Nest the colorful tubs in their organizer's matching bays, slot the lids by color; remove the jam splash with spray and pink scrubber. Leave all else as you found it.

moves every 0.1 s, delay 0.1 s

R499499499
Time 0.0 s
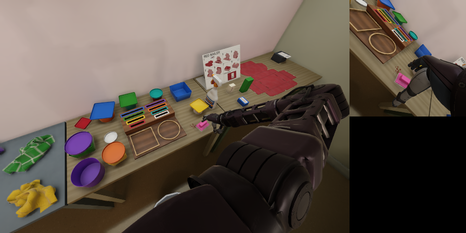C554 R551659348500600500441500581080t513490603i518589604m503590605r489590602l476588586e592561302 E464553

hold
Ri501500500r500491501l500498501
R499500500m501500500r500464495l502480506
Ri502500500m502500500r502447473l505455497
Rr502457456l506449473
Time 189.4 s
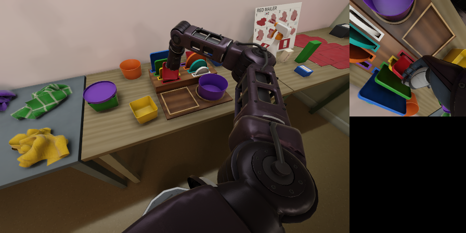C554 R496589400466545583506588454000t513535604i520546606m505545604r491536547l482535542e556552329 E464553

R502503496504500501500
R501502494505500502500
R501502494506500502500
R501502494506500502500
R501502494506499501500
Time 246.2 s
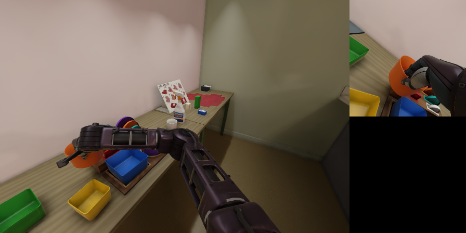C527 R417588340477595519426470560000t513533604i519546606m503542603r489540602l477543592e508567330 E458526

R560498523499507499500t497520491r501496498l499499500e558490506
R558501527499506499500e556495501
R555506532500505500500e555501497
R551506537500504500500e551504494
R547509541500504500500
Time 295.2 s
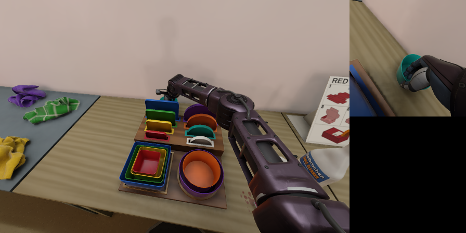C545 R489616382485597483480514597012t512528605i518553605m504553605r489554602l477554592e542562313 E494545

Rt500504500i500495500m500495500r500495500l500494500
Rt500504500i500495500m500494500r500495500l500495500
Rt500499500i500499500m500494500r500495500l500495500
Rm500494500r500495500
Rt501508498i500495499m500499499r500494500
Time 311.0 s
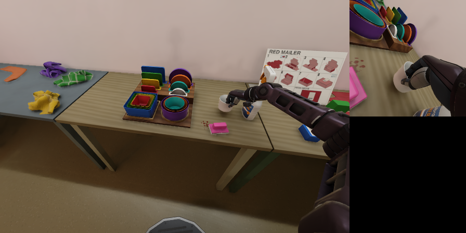C545 R570606375491598517454481587000t514533604i517548606m504542604r489540602l477545592e601561284 E494545

R450461497500496500500
R448463496500496500500
R445467496500495500500
R443474496500495500500
R439483497500495501500
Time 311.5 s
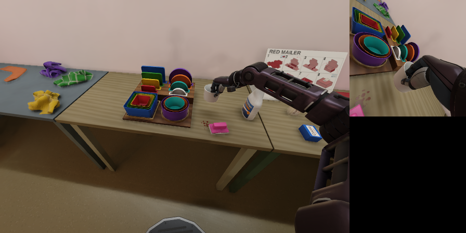C545 R546588374490598516448481583000t514533604i517548606m504542604r489540602l477545591e596553289 E494545

R437492497500495501500e475494522
R438502496500495500500e473497522
R439508495501495500500t498517493e472500521
R446512496501496500500e472501519
R454512497500496500500
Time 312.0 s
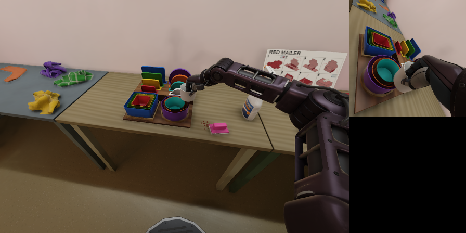C545 R516588372489598515441481579000t513533604i517548606m504542604r489540602l477545591e584551300 E494545

R467509497
R477506497
R488503498501499500500
hold
hold
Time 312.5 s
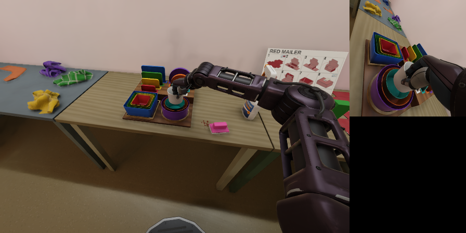C545 R503591372489598515438481577000t513533604i517548606m504542604r489540602l476545591e575551305 E494545

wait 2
R497507501501500499500t497517493
R496515503
R496522504501500498500
R497525503
R498525502498500497500
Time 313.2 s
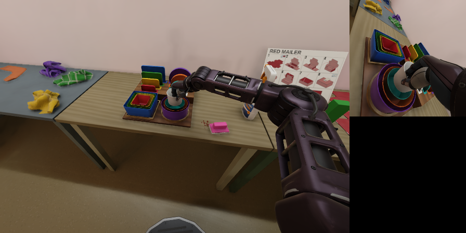C545 R502596373490598516438481576000t513533605i517547606m504542604r489540602l476545591e573553306 E494545

R498523501495500496500
R498518501492500493500
R498514501491501492500
R498510500491501493500
R499508498493500494500
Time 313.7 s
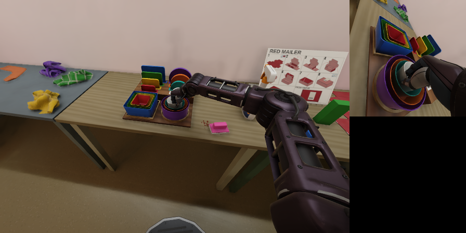C545 R502606374498600507437494578000t513533605i517547606m504542604r489540602l476545591e567557309 E494545

R501507496494500495500
R501506495495500495500
Rt497517493r501498499l500500501
hold
hold
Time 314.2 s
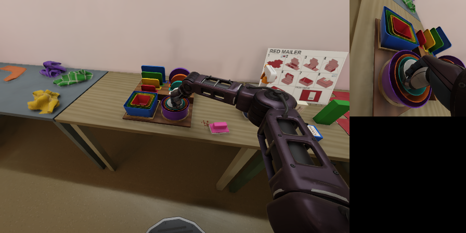C545 R503610373506600497438507578000t512532605i517547606m504542604r489541602l477545592e563557310 E494545

Rt501500500i500503500m500505501r500505501l499503500
Rt501500500i499503500m500504500r500504500
Ri499503500r501504500l499503500
R500500499499500500500t499501500i498503500m500504500r500504500l499504500
Ri499503500m500504500r500505501l499505501
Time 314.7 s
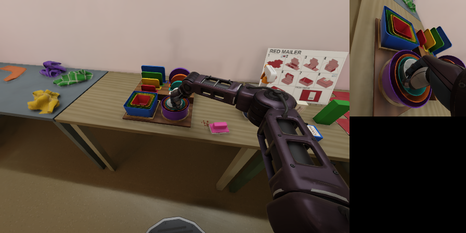C545 R503610373506600497438507578003t513532605i516549606m504546604r490545602l476548592e563557310 E494545

Ri500503500m500504500r499505501l499506501
R499499499i501504500m500505501r499506501l499506501
Ri501504500m500505501r499506501
Ri501505500m500506501r499506501l499504500
Ri501505501m500505501r499506501
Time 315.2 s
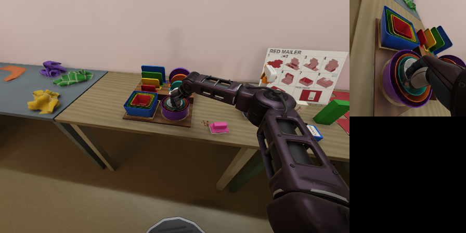C545 R503610373506600496438507578009t512532605i516554606m504553604r489553604l475556594e563557310 E494545

Rm500505501l499503499
hold
Ri500501500
R499494499l500501500
R499485499e501488500
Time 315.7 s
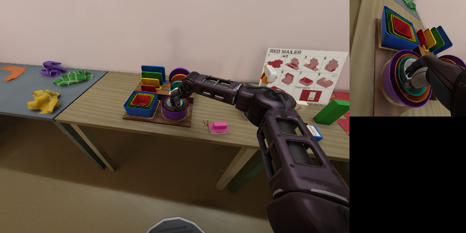C545 R503610373506600496438507578014t512532605i517560607m504559606r488559605l474560593e563557310 E494545

R499475499e501485500
R499470499e500483500
R499475499m500501500r500501499l501501500e500489500
Ri500501499r501502498l502502500
R499495499m500501500r501503498l502502499
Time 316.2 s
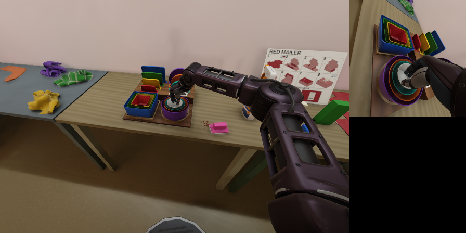C545 R503600373506600496438507578014t512532605i517560606m504559606r488559605l474561593e563551310 E494545

Rm500501500r501502499
Ri501501500
R501499499t501490500i501498500m500498500r500498499l501498500
R510497496501503500500t501478500i501508500m500508500r500508499l501507500
R520494492501507501500i500508500
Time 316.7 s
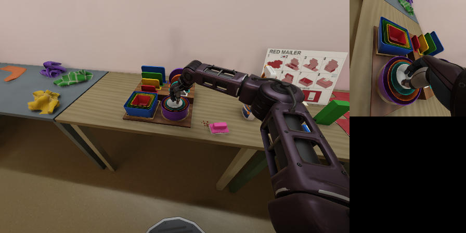C545 R503599373506600496438507578017t512531605i518561606m504560606r489561603l477562592e563551310 E494545

R532492486502511501500t500486499r500507500l500507500
R541491483502514502500l500503500
R548493480502516502500
R552496479502517502500l500501500e546496471
R554501478503518502500
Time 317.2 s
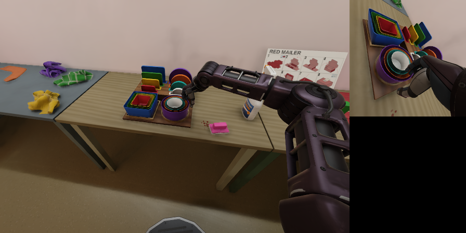C545 R519596367503600498453503588045t513510604i518568606m504569606r489569602l477570592e580549303 E494545

R554505478503518502500
R552512479502517501500
R549515480502516501500
R543516483502514501500
R535515485502512501500
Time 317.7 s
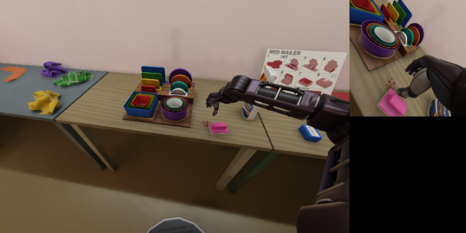C545 R545600357500600502481498598046t513510604i518568606m504569606r489569602l477571592e599552286 E494545

R525512489502509500500
R517508493501506500500
R509504496
R503501498500501499500
hold
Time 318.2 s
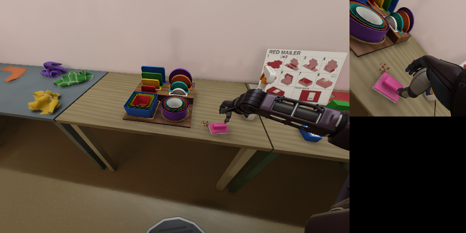C545 R558606352499600505495495600046t513510604i518568606m504569606r489569602l477571592e606555278 E494545

hold
hold
R498512501500499500500
R497524502500498500500e497505505
R497532502500498500500
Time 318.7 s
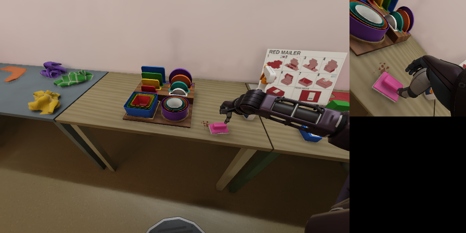C545 R558607352500600505495495600046t513510604i518568606m504569606r489569602l477571592e605555278 E494545

R498532501
R498529499
R499524499
R499514499
hold
